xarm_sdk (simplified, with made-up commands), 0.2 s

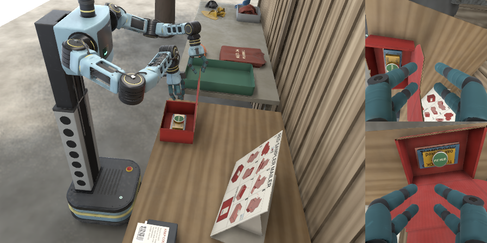R 467 -63 1030, 24 3 -97, 12 99 6, 25, tips 19 -21 131, 19 20 131, -19 20 131, -19 -20 131. L 556 179 1045, 24 -27 -93, 96 22 18, 26, tips 19 21 131, 19 -21 131, -19 -21 131, -19 21 131. Base. Camera 528 -1197 1770, -2 78 -62, 100 7 6
right.set_servo_cartesian([466.6, -63.1, 1029.9, 176.7, 13.7, 172.6])
right.set_gripper_position(189)
right.move_thumb(19.0, -20.6, 130.6)
right.move_index(18.6, 20.4, 131.2)
right.move_middle(-18.6, 20.4, 131.1)
right.move_ring(-18.6, -20.4, 131.1)
left.set_servo_cartesian([556.2, 179.5, 1044.5, 169.0, 18.2, 99.4])
left.set_gripper_position(196)
left.move_thumb(18.5, 20.8, 131.3)
left.move_index(18.6, -21.2, 131.0)
left.move_middle(-18.6, -21.2, 131.2)
left.move_ring(-18.6, 20.9, 131.1)
base.move(0.0, 0.0, 0.0)

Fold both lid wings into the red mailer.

right.set_servo_cartesian([476.1, -89.3, 1051.5, 179.0, 16.6, 190.7])
right.set_gripper_position(191)
right.move_thumb(19.0, -20.8, 130.7)
right.move_index(18.6, 20.7, 131.2)
right.move_middle(-18.6, 20.7, 131.2)
right.move_ring(-18.6, -20.7, 131.2)
left.set_servo_cartesian([556.4, 179.6, 1044.5, 169.0, 18.2, 99.4])
left.move_index(18.6, -21.4, 130.9)
left.move_middle(-18.6, -21.5, 131.1)
left.move_ring(-18.6, 21.6, 131.0)
base.move(-0.1, 0.0, 0.0)
